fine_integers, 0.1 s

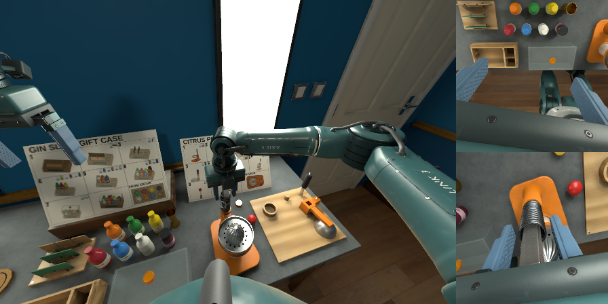R 433 -14 205, 1 0 -100, 20 -98 0, 47. L 349 320 443, 1 0 -100, 0 -100 0, 110. Base. Camera 116 -5 620, 80 -4 -60, -6 -100 0
43326,-1358,20546,-31245,-3226,-107,4720,34912,32015,44307,31404,11,115,11000,0,0,0

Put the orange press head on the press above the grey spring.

43326,-1360,21846,-31236,-3210,-104,4720,34930,32014,44290,31404,10,112,11000,8,1,0
